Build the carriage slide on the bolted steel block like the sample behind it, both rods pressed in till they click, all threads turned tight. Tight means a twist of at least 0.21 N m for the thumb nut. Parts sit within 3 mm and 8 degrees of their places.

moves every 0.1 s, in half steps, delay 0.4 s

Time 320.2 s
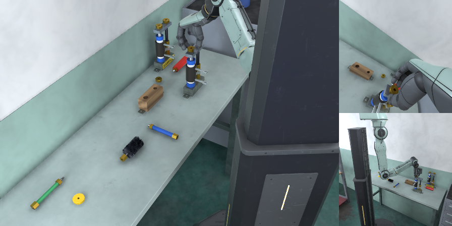C542 R512683550500600500420500560031t520531648i531581650m508581650r487549579e564654459

R500498500497470499500t500499500i500496500m500495500
R498500501497544499500i500496500m500495500
R500500496499582498500i500496500m500501500
R500498496500584500500t500504499i499500500m500499499
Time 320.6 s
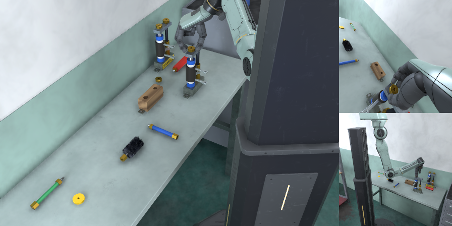C542 R513684550500600501400500504028t520532649i531580650m508579650r487549579e561652474

R501500497500580500500t500511498i499498499m500496498r500500498
R501502502500574500500t501517496i499495498m500491497r500500496
R501502502502568499500t502517496i499493498m500490496
R500500500502566499500i499493498m500490496r500500496
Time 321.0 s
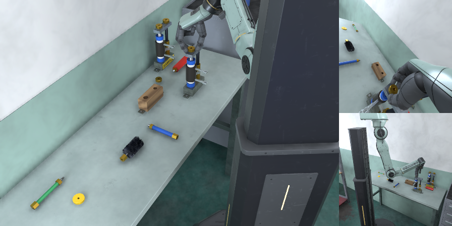C542 R513684551500600500402500518025t520531649i531575650m508574650r487549579e562653470

R499500498502564499500t502517496r500500497
R500500500502562499500i499493498m499490496r500500497
R500500500500560500500r500501497
R500500500500562500500
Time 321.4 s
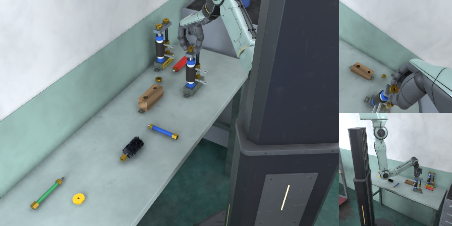C542 R513684550500600499427500568021t520534648i530574649m508575650r487549576e564654457

R500502500502564499500r500501497
R500500500499564498500
R498500501499564498500r500501497
R498502501500568500500
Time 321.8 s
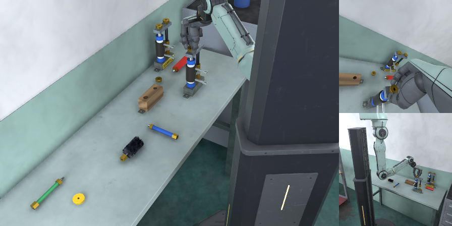C542 R513683550500600500466500594021t520535648i531575649m508575650r487549572e566655452

R500500500500574500500
R500500500499578498500t501513496i499494498m500491497r500501499
R498502501499574498500t500506499i500497499m500496499r500501500
R498500501498564501500t499500500i500501500m500501500r500500501
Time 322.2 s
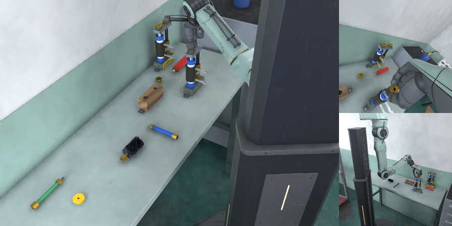C542 R513684550500600500515500599021t520535648i531575649m508575650r487550569e563654456

R500500500498512501500t500499500r500499501
R500502500497448499500t501499500m500500499
R501500497500418500500t501499500i500501500m500500499
R501498497501416502500t500498500i500502500m500502500
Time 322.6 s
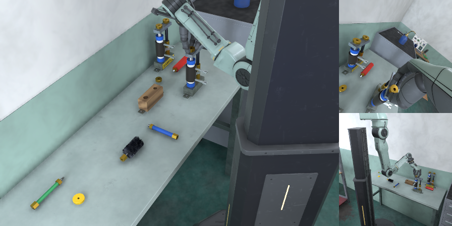C542 R513684550500600501566499575021t519535648i531575649m508575650r487551567e553653465

R500500500500422500500t500497500i500504500m500503500
R498500501500428500500t500498500
R498500501501434502500i500502500m500502500r500499502
R500500500501436502500t500501500r500498506
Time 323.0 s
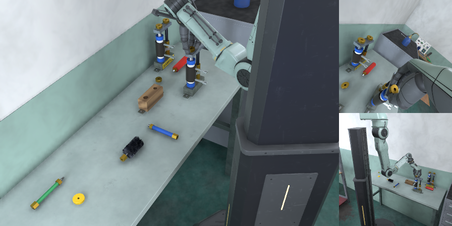C542 R513684550500600500548500588025t520533649i531576650m508577650r487550568e557654462

R502500499501436502500m500501500r500499507
R502498499501438502500r500499507
R501498502501440502500r500500505
R499500503501440502500i500501500r500500504
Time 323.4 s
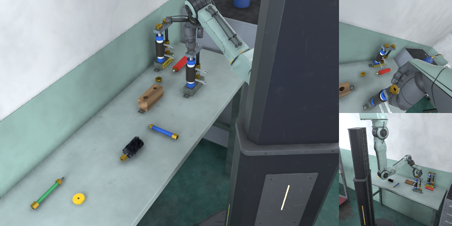C542 R512684550501600499495501600031t520531649i531580650m508580650r487550569e565655454

R500500500499438503500
R500500500498436501500
R501500502500432500500
R501500502500428500500
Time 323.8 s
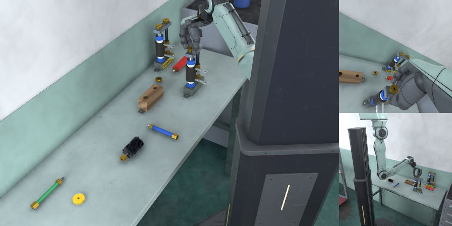C542 R513684550501600500449500586030t520531649i531580650m508581650r487548577e566655453

R500500500498424501500m500498500
R500500500498416501500i500496500m500495500
R501500502499410498500m500495500
R501500502499428498500i500496500m500494500
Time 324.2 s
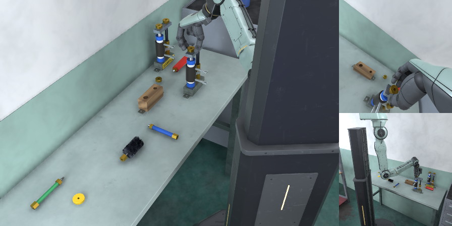C542 R512684550500600500418500558031t520531649i531581650m508581650r487549579e564654461

R500500500497466499500i500496500m500494500
Ri500496500m500494500
Ri500496500m500499499
Rt500503500i500499500m500498499
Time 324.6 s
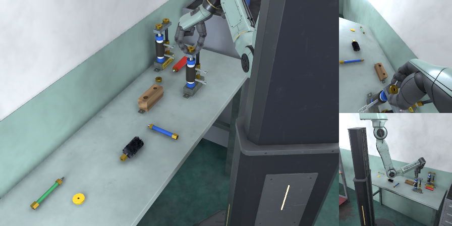C542 R513684550500600501400500500028t520531649i531579650m508578650r487549580e560651477

R502500499500522500500t501511498i499497499m500495497r500500498
R502500499500560500500t501517496i499494498m500491496r500500496
R502500499500584500500t502518495i499493498m500490496
R501500497500584500500t502518495i499492497m500489496r500500496
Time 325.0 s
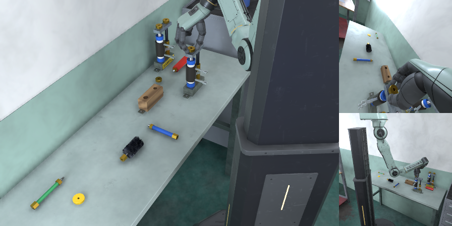C542 R512684550500600500403500476024t519531649i531575650m508573651r487549580e559650482

R499500498500580500500r500500497
R499500498502576499500m499488496r500500497
R499500498502570499500r500501497
R499498498502564499500
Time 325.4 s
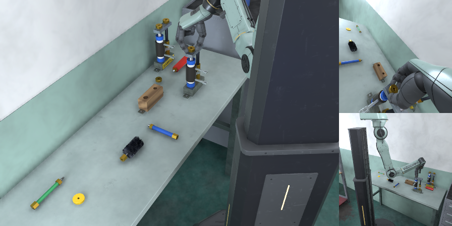C542 R513684551500600500401500514021t519534648i531574650m508573650r487549576e562652472

R499500498502564499500r500501497
R499500498500564500500
R499500496500562500500r500501497
R499500498502562499500
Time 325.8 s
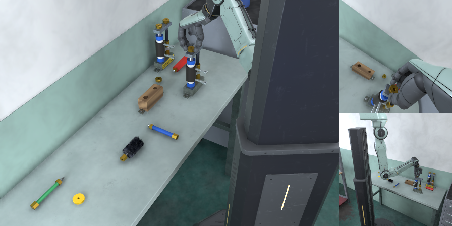C542 R513684551500600499424501565020t519534648i531574649m508573650r487549572e564654458

R499500498502562499500
R497500497500564500500
R497500499500566500500
R497500499499568498500
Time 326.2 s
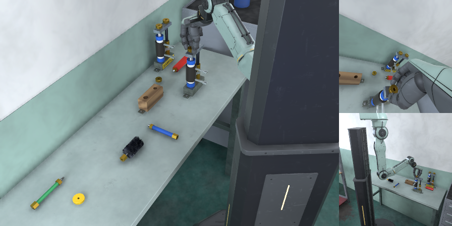C542 R513684551500600499463500593020t519534648i531574649m508573651r487550569e566655452

R497500499499574498500
R497500499500578500500
R496500500500576500500t501509498i499496499m500494498
R496500500497570499500t500499500i500499500m500499500
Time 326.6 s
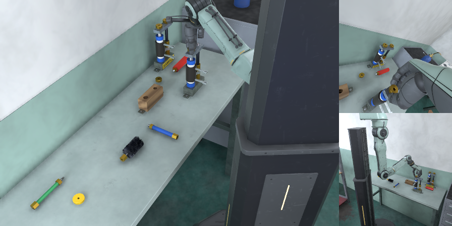C542 R513684551499600500504500600020t519534648i531574649m508573651r487551568e564654455

R496500500497530499500i500501500m500501500
R496500500497466499500
R497500499498426501500t501500500i500501500m500500499
R501498497500418500500t500499500i500501500m500500499
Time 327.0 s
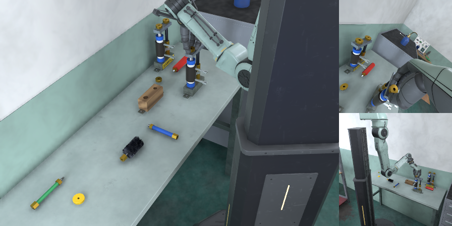C542 R513684550499600501562500578020t519534648i531574649m508573651r487551568e554653464

R499500498503420501500t500495500i500504500m500503499
R498500501501426502500i500504500
R498500501500432500500t500498500m500503500
R498500501501436502500t500501500i500501500r500499502
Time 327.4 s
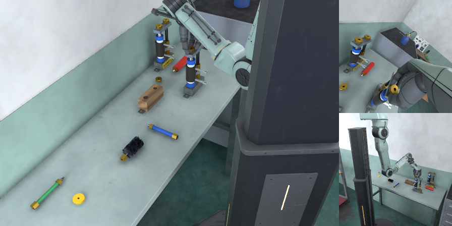C542 R513684551500600499552501585024t519533649i531576650m508576651r487551568e556653463

R500500500501438502500t500503500m500503500r500498506
R502500499501438502500i499500500r500498507
R502498499501438502500r500499507
R500500500500438500500r500500506
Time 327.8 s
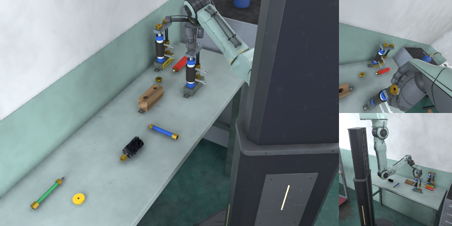C542 R512684550501600499498501600032t519528649i531580650m508579650r487551568e564654454

R500500500500438500500i500501500
R501500502500436500500
R501500502500434500500r500500501
R501500502500430500500
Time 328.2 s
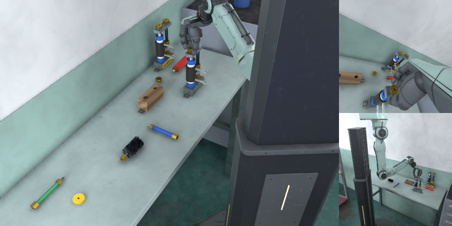C542 R513684550500600500452500588031t519531649i531580650m508581650r487548575e566655453

R500500500498426501500
R500500500498420501500t500503500i500497500m500496499
R501500502497412499500t500505500i500496500m500494499
R501500502497432499500i500496500
